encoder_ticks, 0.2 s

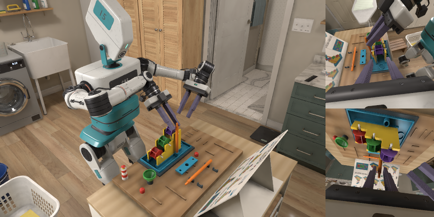R joints 108 19 -92 119 -116 97 -75, 484 -42 207, 69 -7 -72, 11 99 0, 26. L joints 68 38 -44 95 -73 91 -42, 463 73 209, -9 -70 -71, -99 12 1, 48. Torso joints 323. Camera 987 -792 832, -52 69 -51, 81 59 -3
3278,2260,1005,3403,731,3156,1192,26,2825,2481,1547,3127,1215,3081,1575,48,323

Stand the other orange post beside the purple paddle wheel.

3284,2267,1036,3418,776,3176,1225,30,2825,2481,1547,3127,1215,3081,1576,48,323
